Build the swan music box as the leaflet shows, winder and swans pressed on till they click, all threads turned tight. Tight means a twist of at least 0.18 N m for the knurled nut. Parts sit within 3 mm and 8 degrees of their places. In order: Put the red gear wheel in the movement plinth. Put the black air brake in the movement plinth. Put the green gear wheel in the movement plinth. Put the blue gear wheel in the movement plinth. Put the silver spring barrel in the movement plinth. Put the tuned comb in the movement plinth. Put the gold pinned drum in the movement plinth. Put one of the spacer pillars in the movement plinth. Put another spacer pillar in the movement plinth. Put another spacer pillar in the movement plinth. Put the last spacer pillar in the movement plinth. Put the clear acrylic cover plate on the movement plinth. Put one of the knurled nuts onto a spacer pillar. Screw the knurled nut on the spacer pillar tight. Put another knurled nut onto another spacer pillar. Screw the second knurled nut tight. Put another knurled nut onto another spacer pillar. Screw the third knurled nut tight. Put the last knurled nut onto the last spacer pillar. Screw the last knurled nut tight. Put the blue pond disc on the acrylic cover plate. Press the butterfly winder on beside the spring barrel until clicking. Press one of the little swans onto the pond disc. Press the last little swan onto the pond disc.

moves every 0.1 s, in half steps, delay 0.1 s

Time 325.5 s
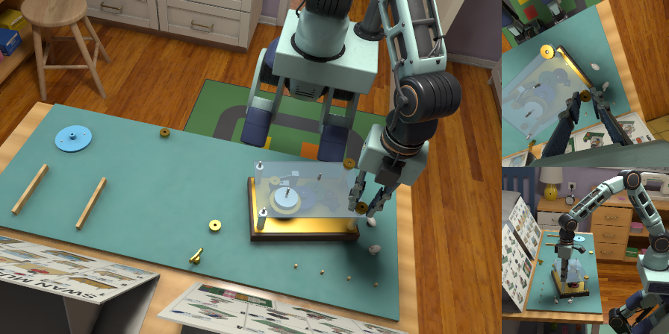C551 R570659357499600500593501464024e549545430

R500502500500594500500
R500502500500614500500
R498502500500616500500
R498502500500618502500
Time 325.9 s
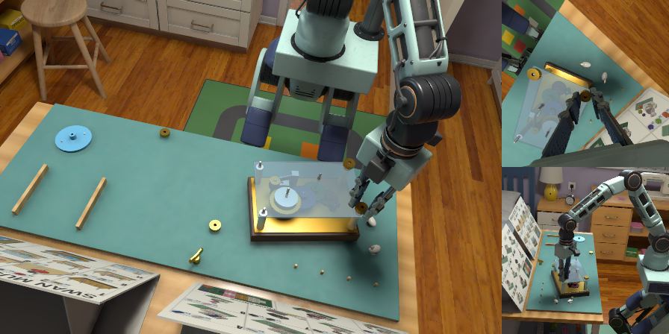C551 R570659357500600501558501419024e553544430

R498502500500620502500
R498502500500620502500
R498502500502618500500
R496502501502616500500
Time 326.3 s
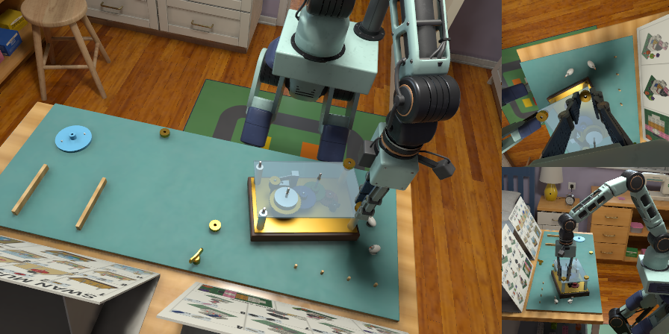C551 R570659357500600501472501404024e559543431

R497502503502618501500
R497502503502618501500
R497502503502616501500
R499502502502618501500
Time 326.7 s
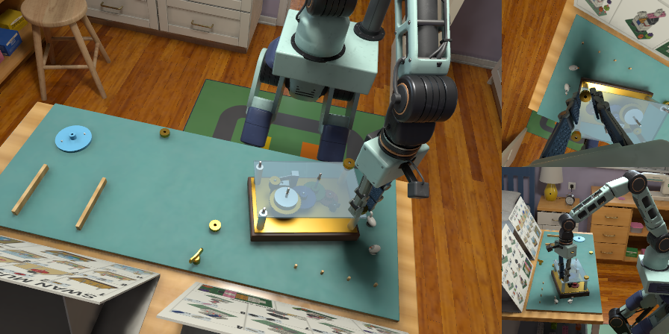C551 R570659357501600501408502460024e564543432

R499502504502618501500
R499502504500618502500
R499502504500618502500
R499502504502618500500
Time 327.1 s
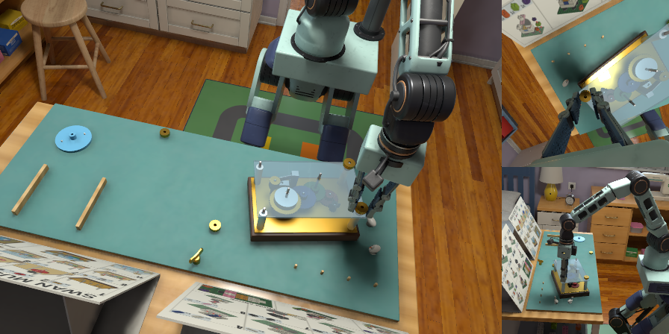C551 R570659357501600500411501546024e569543433

R499502504502618500500
R501502504502616501500
R501502504502618501500
R501502504502616500500
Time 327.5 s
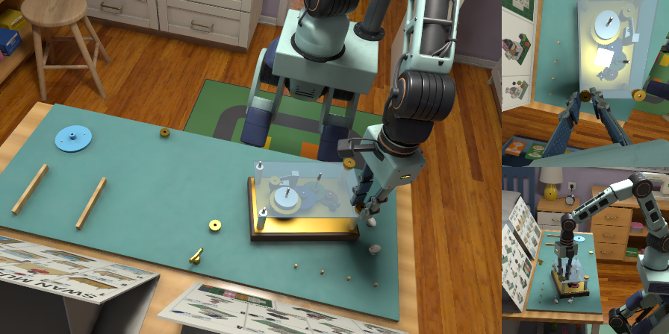C551 R570659357501600499481501598024e576543433

R501502504502618500500
R500502502502618501500
R502502501502616501500e543516498
R502502501502618500500
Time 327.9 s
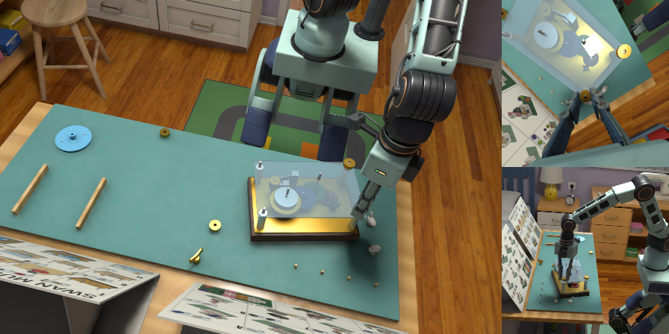C551 R570659357500600499564501577024e582545433

R502502501502608500512
R500500502502564500500
R500498500500512500500
R498498500500450500500
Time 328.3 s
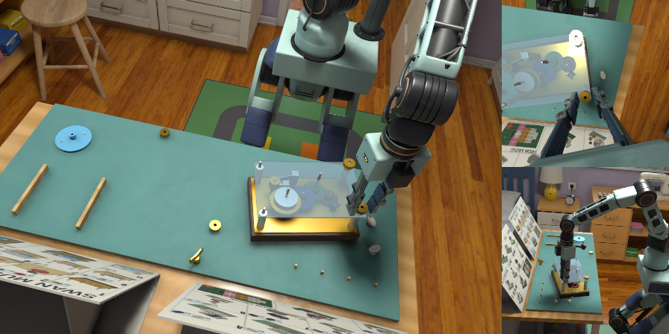C551 R570659358500600500599500515036e589548433

R500500500500404500500
R500500498500386500500
R498500500500384500500
R498498500500382498500
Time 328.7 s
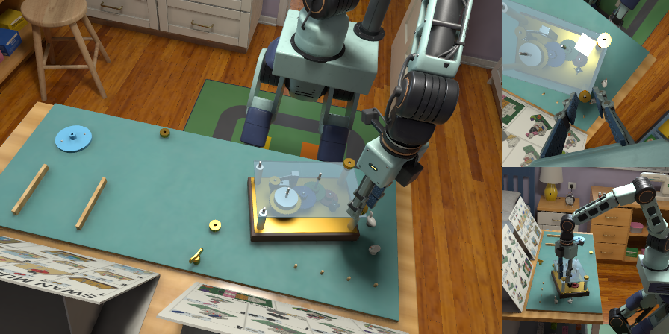C551 R570659358500600500574500567036e584546433

R500498500500380498500
R500500500500382500500
R500500500500382500500
R500500500500382500500
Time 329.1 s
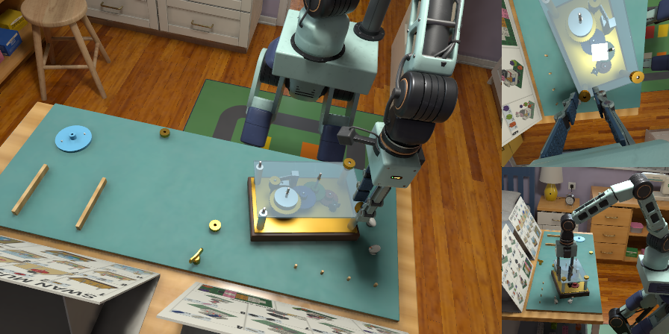C551 R570659358500600500494500600036e577544433

R500500500500382500500
R500500500500384500500
R500500498500382500500
R500500498500384500500
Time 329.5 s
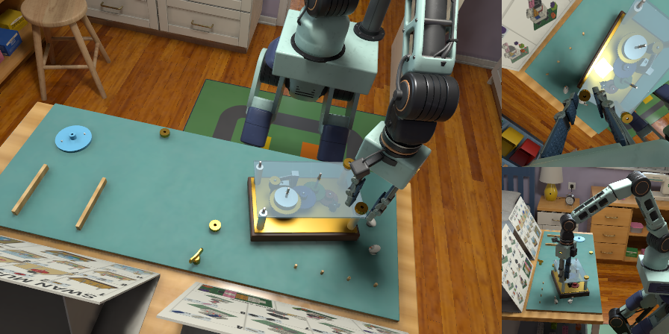C551 R570659358500600500425500566036e570543433

R500500500500382500500
R500500500500382500500
R500500500500384500500
R500500498502382500500e481502496
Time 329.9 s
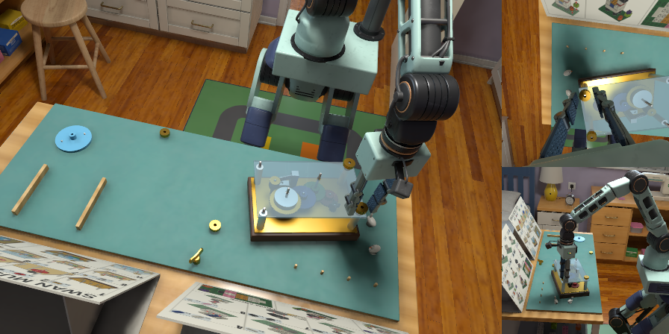C551 R570659358500600500404500473036e564543432

R500500500502384500500
R502502500500382500500
R500500500500384498500
R500500500500382500500
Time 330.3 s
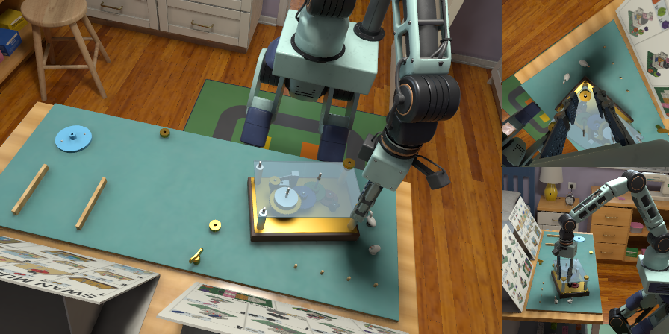C551 R570659357500600500460500408036e559543431

R500500500500384500500
R502500501500382500500
R500500500500384500500
R500500500500382500500
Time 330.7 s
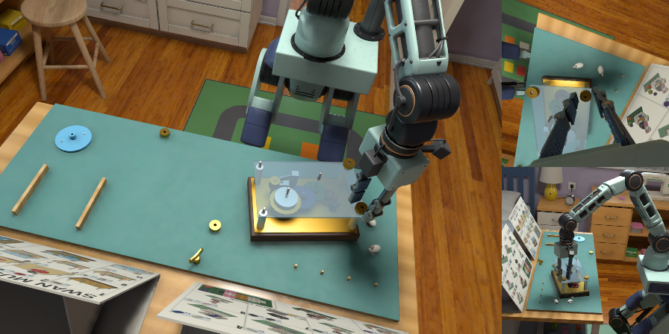C551 R570659357500600500537500407036e553544431

R500500500500382498500
R500500500500380498500
R500500500500394500464
R500500500500436500500
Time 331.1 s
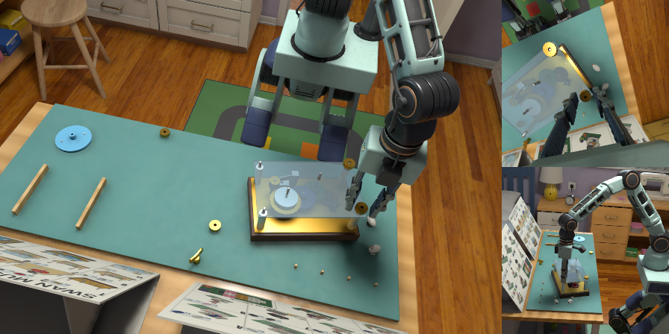C551 R570659357500600500598500481036e546546430

hold
R500500502500500500500
hold
hold
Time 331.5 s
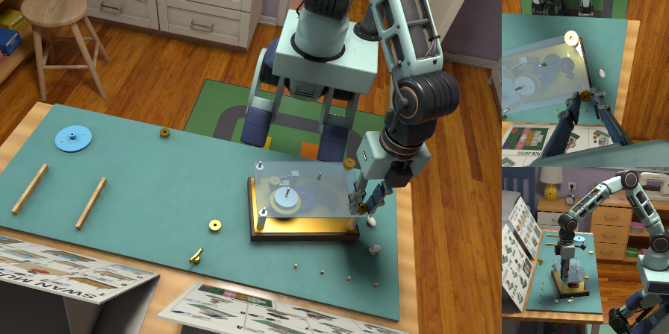C551 R570659357500600500600500509025e544546430

hold
hold
R500502500500550500500
R500502500500600500500
R500502500500616500500
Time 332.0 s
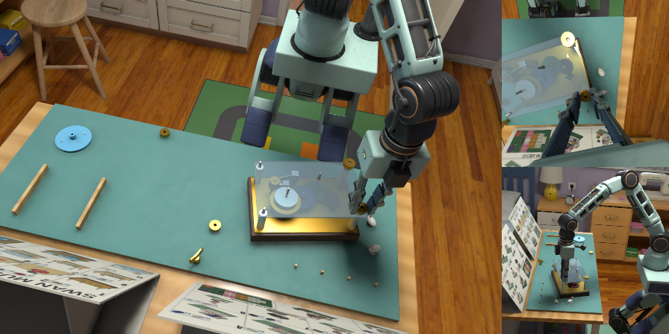C551 R570659357500600500600500493024e545546430

R500502500500618500500
R500502500500616500500
R500502500500620500500
R498502500500620500500
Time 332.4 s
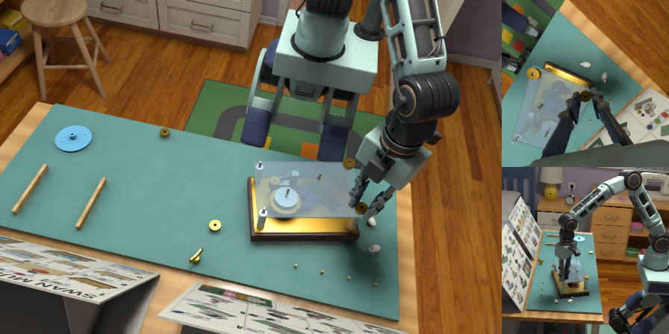C551 R570659357500600500559500419024e552544431

R498502500500616500500
R498502500500618500500
R498502500500620500500
R498502500502620500500
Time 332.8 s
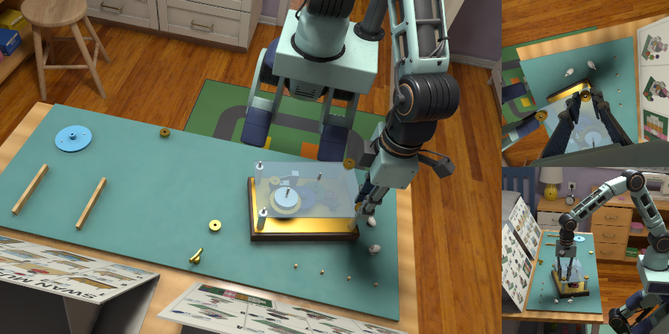C551 R570659357500600500474500403024e558543431

R496502501502618500500e533498502
R497502503500620500500
R497502503502618501500
R499502502502618501500
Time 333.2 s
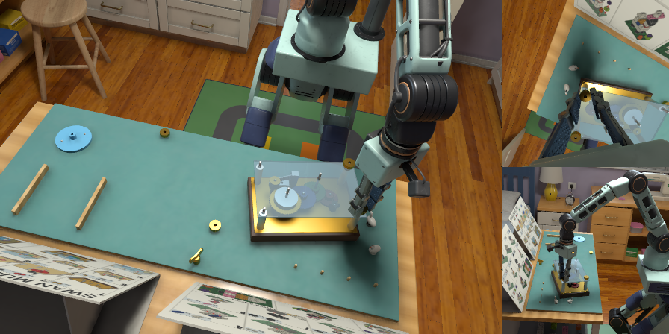C551 R570659357500600499408500460024e564543432

R499502502502618501500
R499502504500618500500
R499502504500618500500
R499502504502618500500
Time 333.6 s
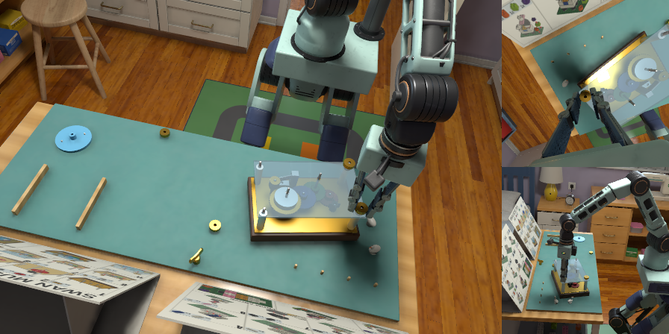C551 R570659357500600500411500547024e570543433

R499502504502614500500
R501502504502618500500
R501502504502618501500
R501502504502618501500
